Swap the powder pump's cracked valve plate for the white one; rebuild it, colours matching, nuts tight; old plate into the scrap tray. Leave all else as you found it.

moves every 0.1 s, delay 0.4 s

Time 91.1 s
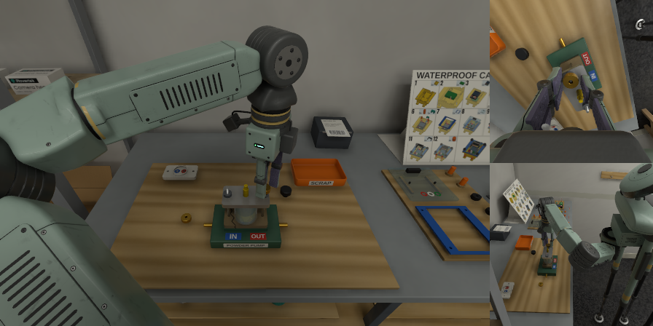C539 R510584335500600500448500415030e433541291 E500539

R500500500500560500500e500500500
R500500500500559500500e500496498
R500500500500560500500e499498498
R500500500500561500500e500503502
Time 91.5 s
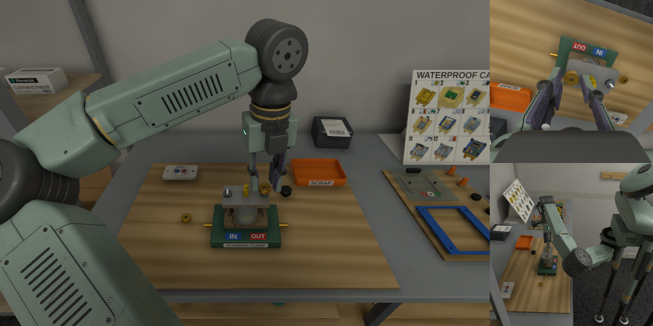C539 R510582335500600500401500486030e433549297 E500539

R500501500500561500500e500502501
R500500500500560500500e500497498
R500500500500560500500e500497498
R500500500500560500500e500503502
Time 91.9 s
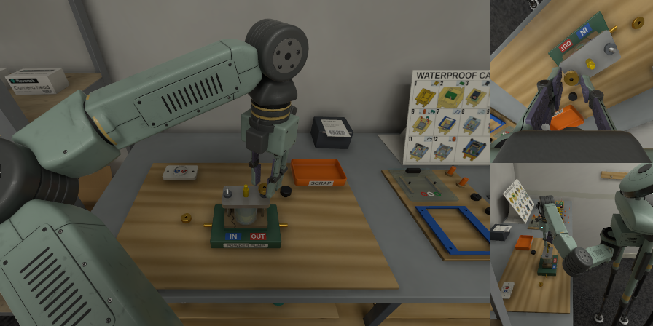C539 R510582335500600500427500568030e433549297 E500539

R500500501500561500500e500502501
R500500500500560500500e500497498
R500500499500560500500e500498499
R500500500500559500500e500503502
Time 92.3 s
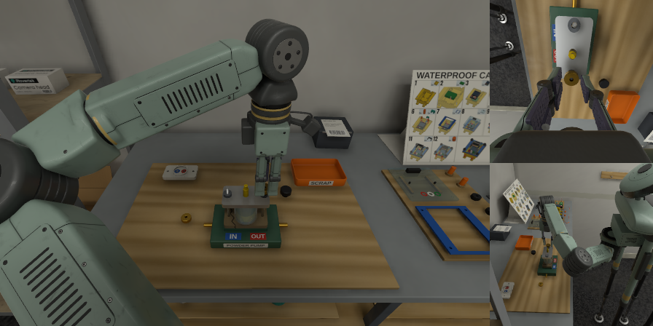C539 R510582335500600500507500600030e433549296 E500539

R500502500500560500500e500502501
R500503500500561500500e500498498
R500505500500560500500e499500499
R500507500500556500484e499506502
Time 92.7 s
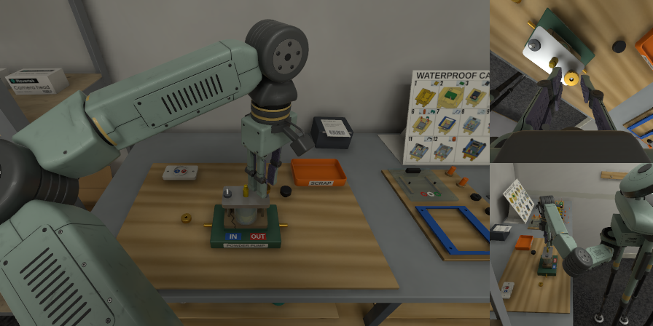C539 R510582335500600500582500558030e433549297 E500539

R501506500500536500500e499506502
R500503500500510500500
R500500500500477500500
R500500500500453500500
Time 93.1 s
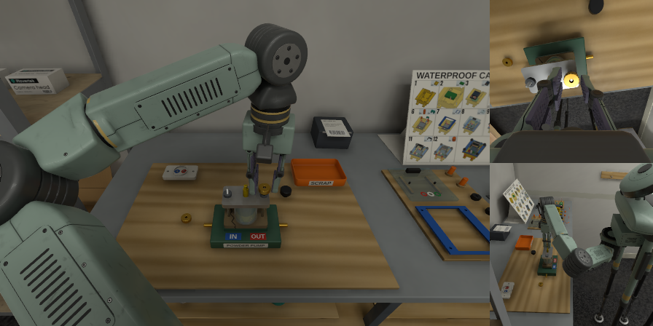C539 R510584335500600500596500474030e433549296 E500539

R500499500500442500500
R500499500500439500500e502480487
R500499500500439500500e501492495
R500499500500441500500e500500501
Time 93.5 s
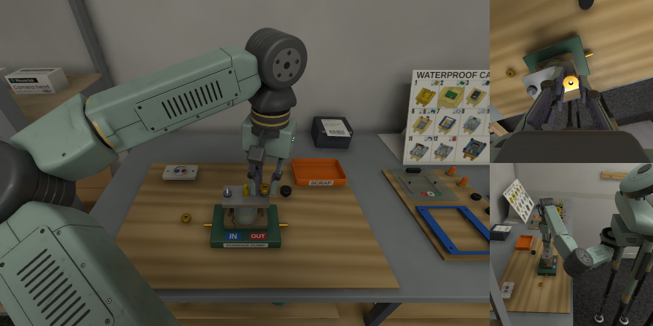C539 R510585335500600500597500476023e432549296 E500539

R500499500500439500500e500498499
R500499500500439500500e500498499
R500499500500440500500e500501501
R500499499500440500500e500502501
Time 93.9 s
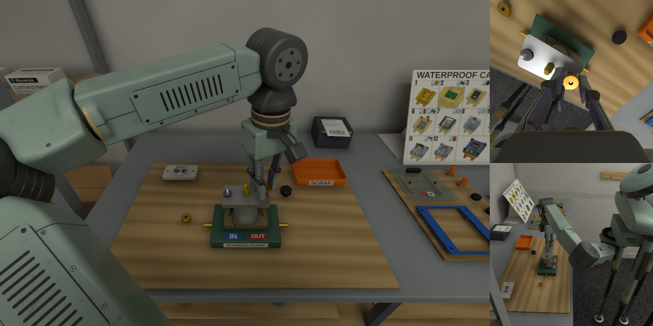C539 R510585335500600500580500560022e433541291 E500539

R500498499500440500500e500501501
R500498500500440500500e499498498
R500498500500439500500e500498499
R500498500500439500500e500502501
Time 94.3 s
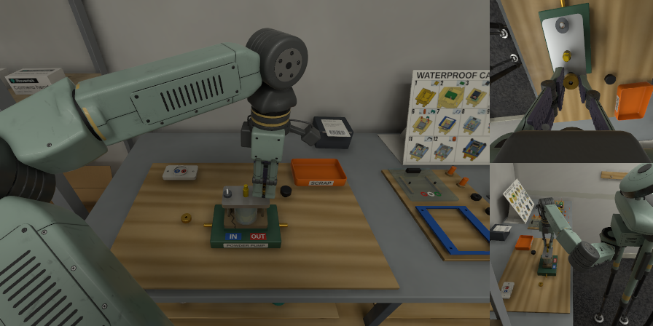C539 R510585335500600500503500600022e433541291 E500539

R501498500500440500500e500500500
R501498500500439500500e499499499
R501498500501441500500e500498499
R501498500501440500500e500499500
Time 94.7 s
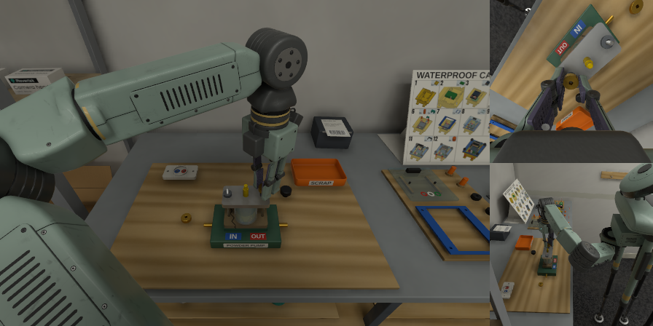C539 R510585335500600500425500566022e433541291 E500539

R501497500500439500500e500502502
R500497500500440500500e501498499
R500497500501441500500e501497498
R500497500501443500500e500500500
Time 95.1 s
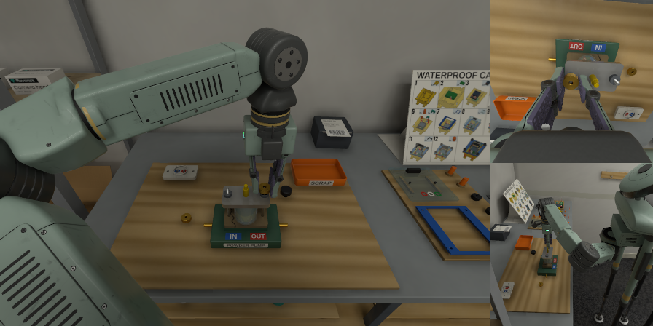C539 R510585335500600500402500482022e433541291 E500539

R500498500500464500500e500502502
R500500501499487500500
hold
hold
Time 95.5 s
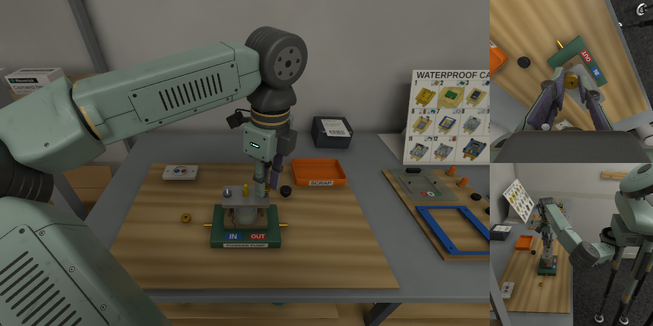C539 R510584335500600500451500413022e433541290 E500539

R501492500501504500500
R504485501501509500500
R515489503500521500500
R527500506500534500500
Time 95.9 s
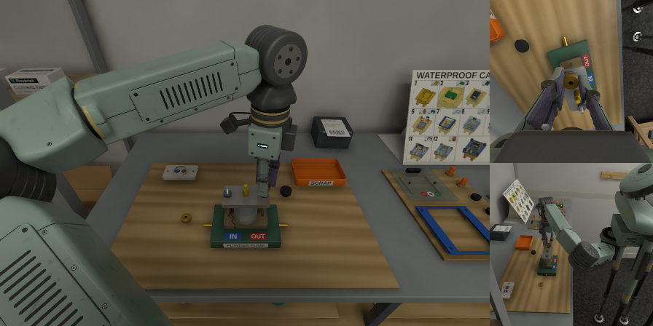C539 R510584335500600499471499404022e433541291 E500539

R536512509500546500500e523520540
R540522510500553500500e528528545
R538531508500556500500e526530539
R534537507500558500500e522521528
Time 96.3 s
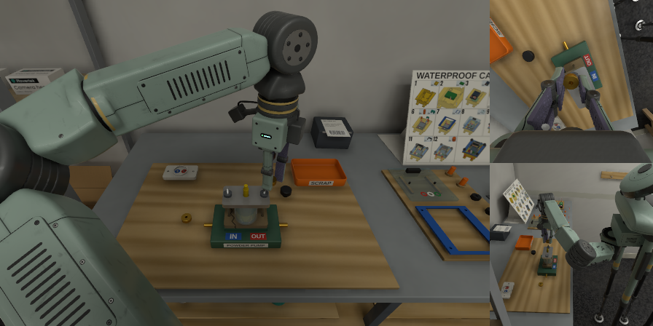C539 R514580336500600500450500413022e435541294 E500539

R526543506501558499500e516524521
R518545504501556499500e507519512
R511546502500553499500e502520508
R505543501500547499500
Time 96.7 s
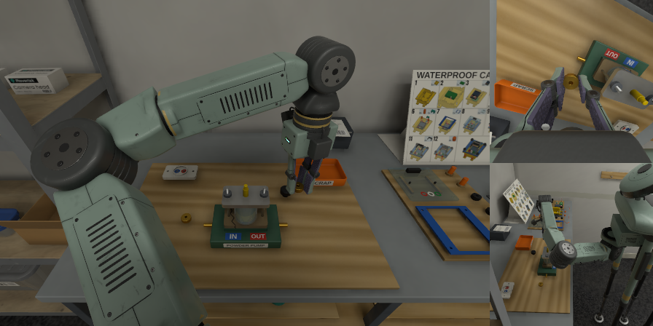C539 R530590340499600499403499475022e446551311 E500539

R501531500500528499500
R500520500
R500509500
hold
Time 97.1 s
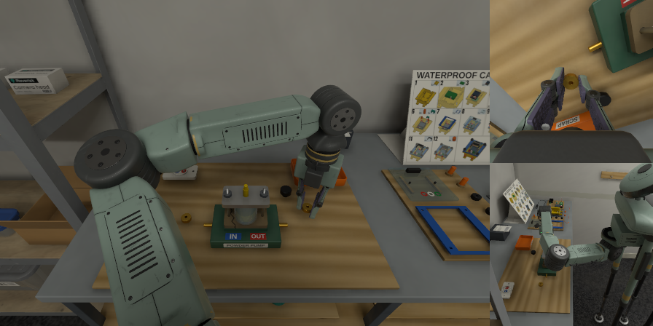C539 R537610341499600500415500552022e451560318 E500539

hold
R499500500500500500500
hold
R500500500500500500511
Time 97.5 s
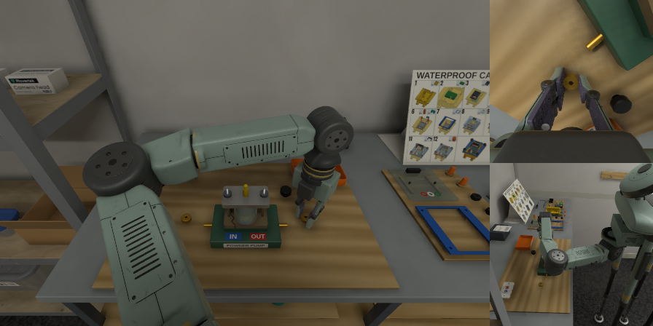C539 R538617341500600500424500565022e450566319 E500539

hold
hold
hold
R500495500500500500491
R500487500500501500500
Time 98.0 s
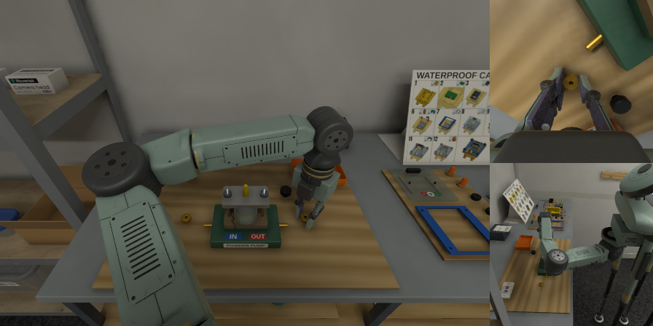C539 R537617341500600500424500566026e450566319 E500539

R499474500500506500500
R497462500500513500500e501476494
R492455499500518500500e498468489
R487451497500521500500
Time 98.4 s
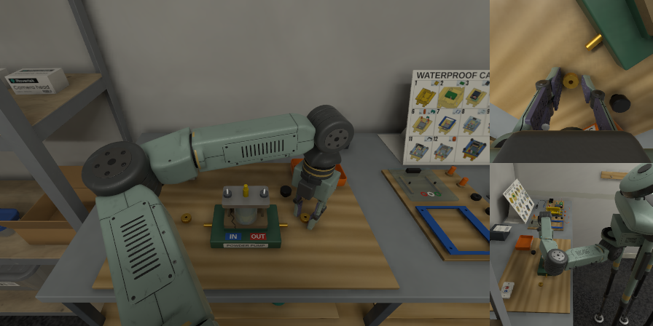C539 R537616341500600500425500566031e450566319 E500539

R479455496500521500500
R470459496500522500500e483485480
R463468495500521501500e477485474
R456475493500521501500e472488468
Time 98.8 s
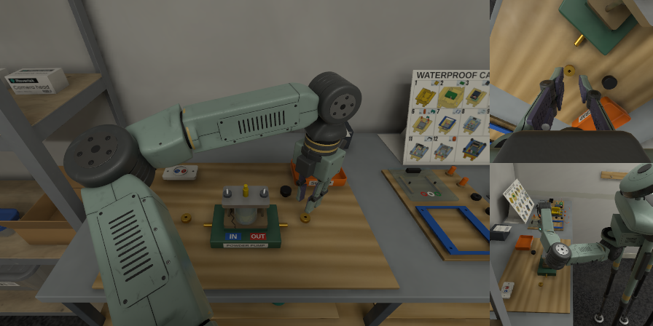C539 R535599341500600500439500580024e450557316 E500539

R453483492499521500500e469495466
R453489493499521500500e470496464
R459493494500518501500e477496468
R470495495500513501500e484497475
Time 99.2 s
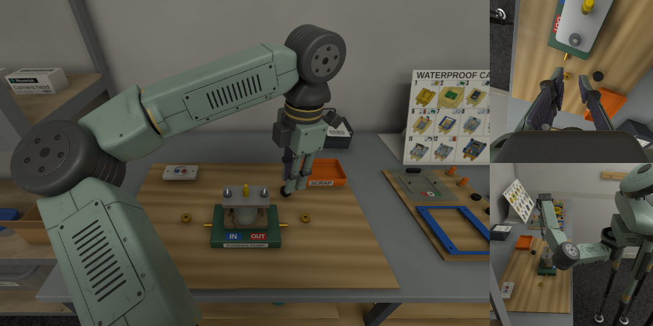C539 R522583339500600501468499595024e443550308 E500539

R482497497500507501500e492496484
Re497496493
hold
R501500500499500500500
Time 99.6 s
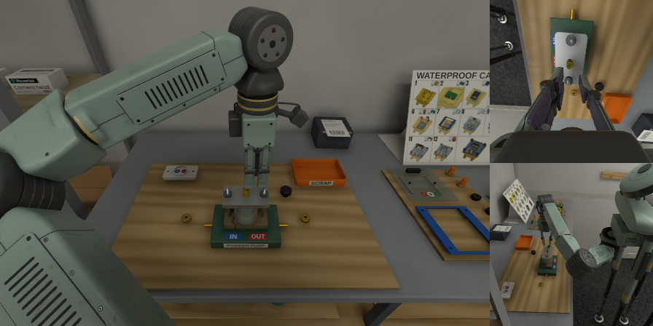C539 R503578336500600501495499600024e431548293 E500539

hold
R500500500500500500500
R500503500
R500509500
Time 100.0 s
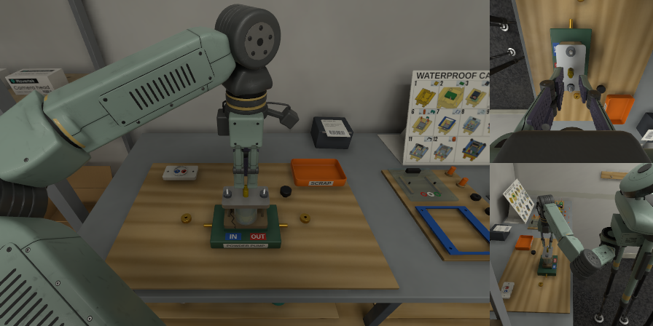C539 R500578335500600500500500600024e428547289 E500539

R500515500
R500519500
R500518500
R500513500
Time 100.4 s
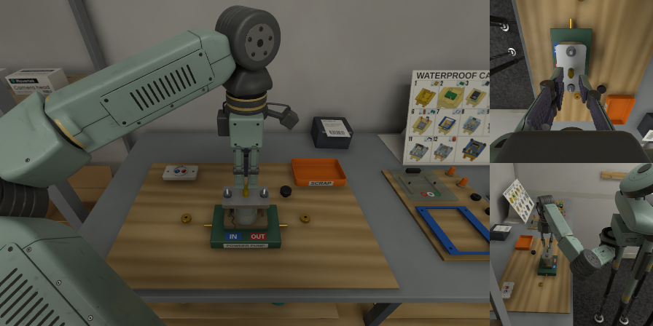C539 R500579335500600500500500600024e428547289 E500539

R500509500500500500476
hold
R500501501
hold
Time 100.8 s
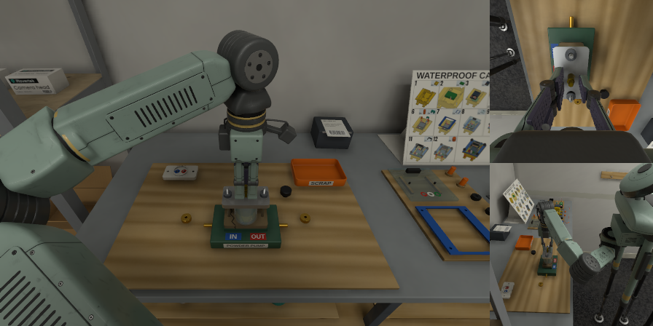C539 R500586335500600500500500600024e427551289 E500539

R500500500
hold
hold
hold
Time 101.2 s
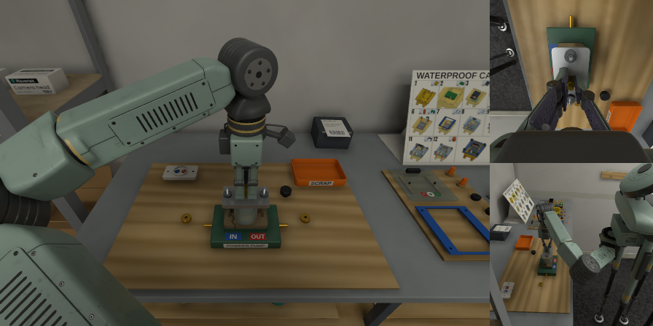C539 R500588335500600500500500600010e427552289 E500539

hold
R500492500
R500484500
R500478500
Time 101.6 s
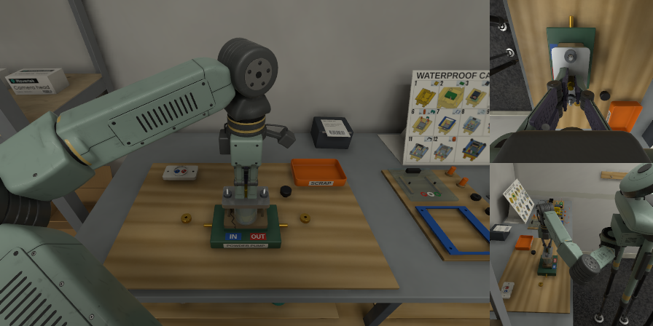C539 R500588335500600500500500600009e427552289 E500539

R500475500
R500474500
R500473500
R500474500
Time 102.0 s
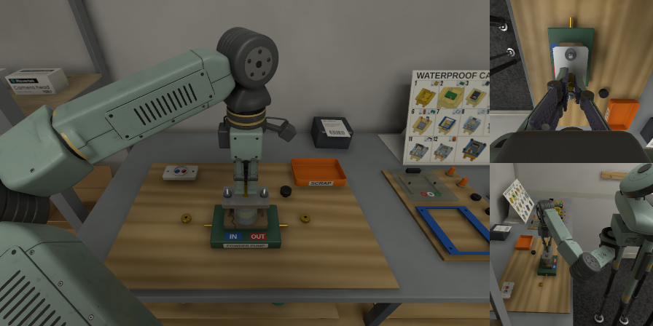C539 R500583335500600500500500600009e427551289 E500539

R500475501
R500482507
R501491516
R501504528
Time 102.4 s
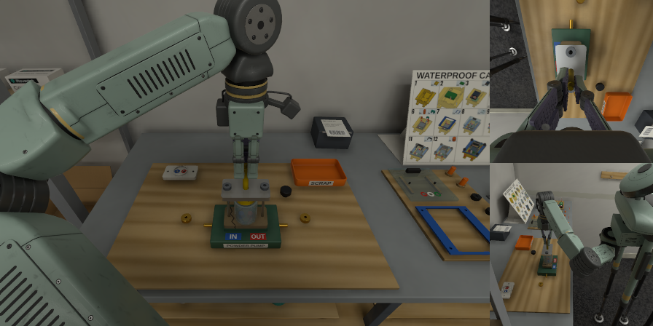C539 R500572335500600500500500600009e430545289 E500539

R501513537
R502520543
R502524544
R502525544
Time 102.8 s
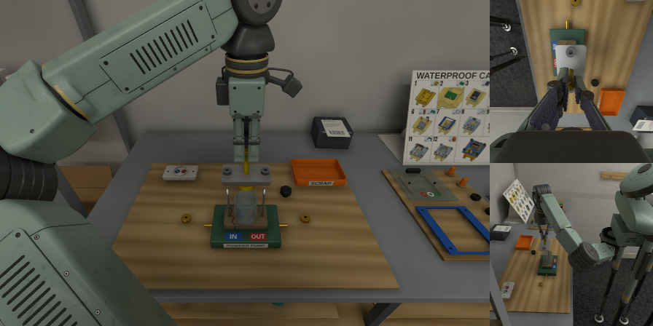C539 R500566340500600500500500600009e433542291 E500539

R502526544
R502527544
R502527542
R501529541
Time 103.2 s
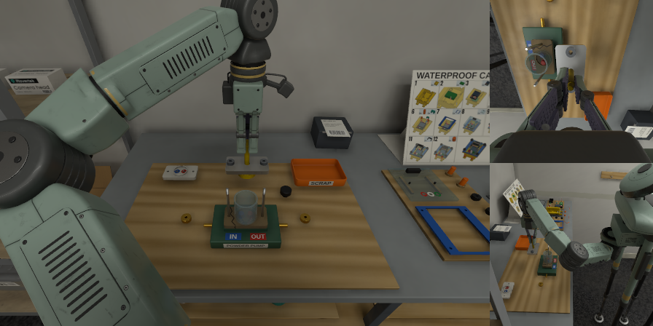C539 R501575358500600499500501600009e438545300 E500539

R502530538
R501530528
R501527517
R500522508
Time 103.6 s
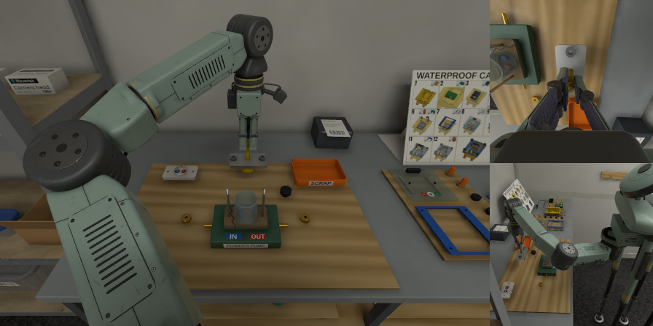C539 R501586376500600499500501600009e445551310 E500539

R500515503
R500508500
hold
hold
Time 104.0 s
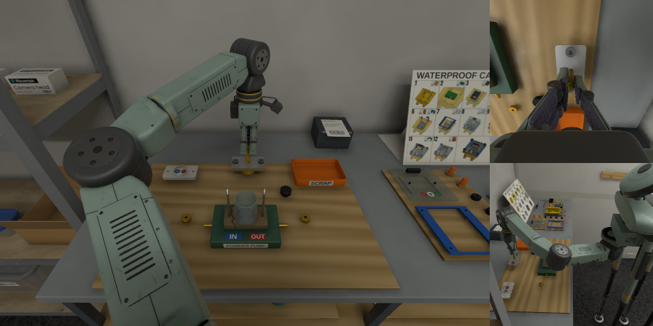C539 R502599387500600500500500600009e449557316 E500539

hold
R500500500500500500515
hold
hold
hold
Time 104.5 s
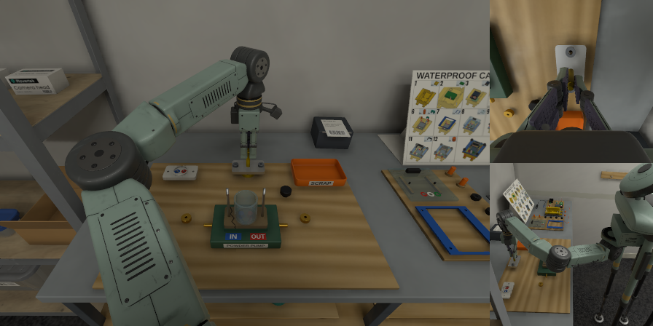C539 R502602387500600500500500600009e449559316 E500539

hold
hold
R500495500
R500486500
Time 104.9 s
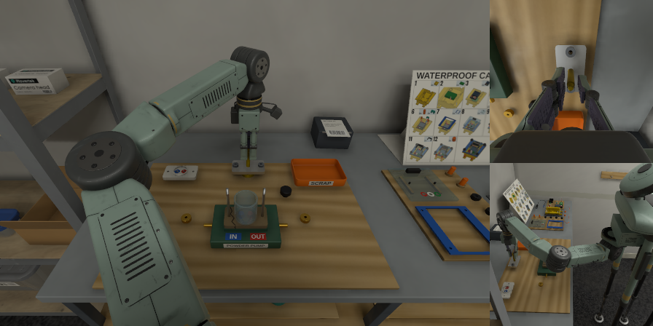C539 R502602387500600500500500600024e449559316 E500539

R500477498500501500540
R500474494500500500540
R499475482500500500540
R499479466500500500538
R497484454
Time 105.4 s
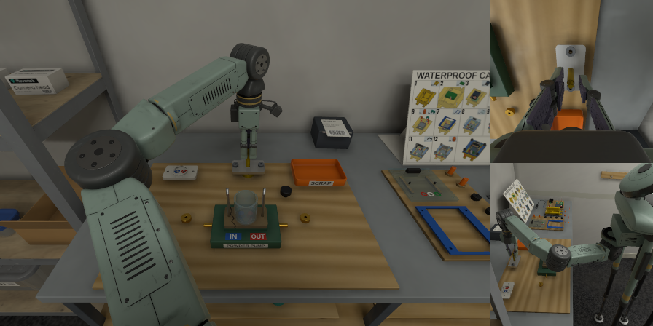C539 R502599387500600500500500600024e449558316 E500539

R497487448
R498490445
R498492446
R498493446
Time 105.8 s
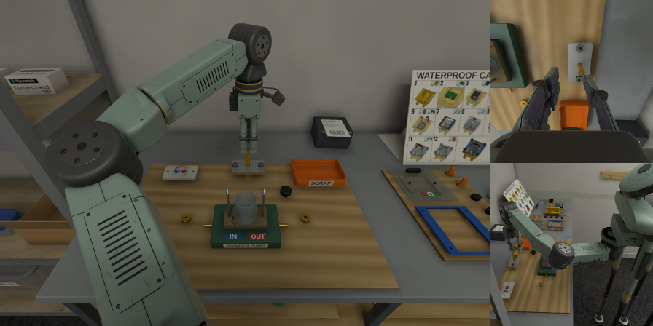C539 R502589379500600501500499600044e446553312 E500539

R498493447
R498494455
R499496466
R499498479
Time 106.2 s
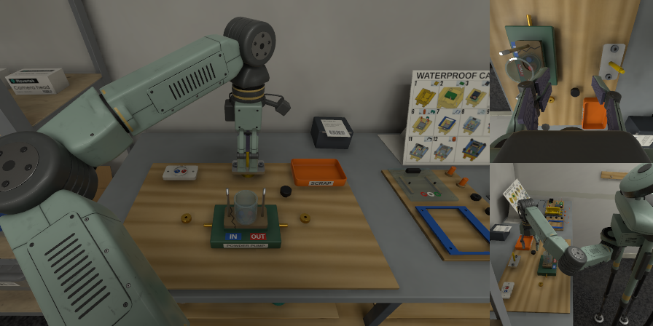C539 R501584356500600502500498600066e435550300 E500539

hold
hold
hold
R501509500
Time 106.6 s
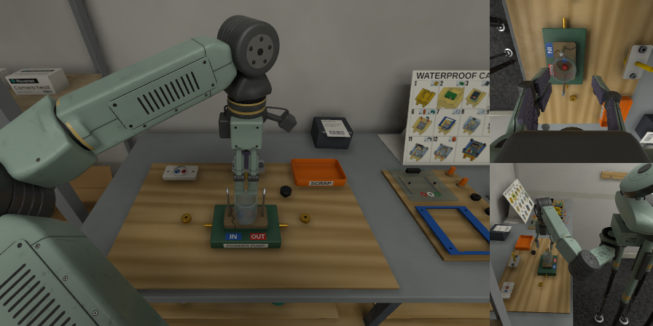C539 R500581338500600501500499600066e428549290 E500539

R500518500
R500527500
R500531500499500499500
R500527500
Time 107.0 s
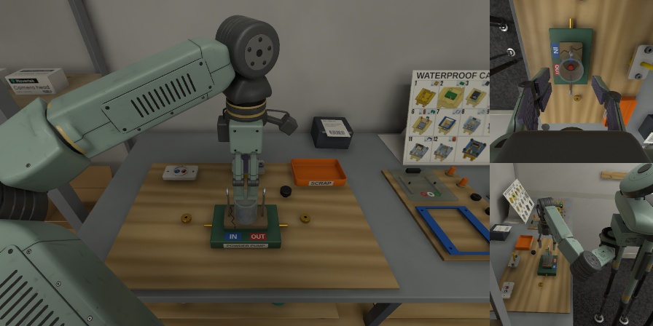C539 R500581335500600500500500600066e428549289 E500539

R500518500500500500478
R500509500
hold
R500501500
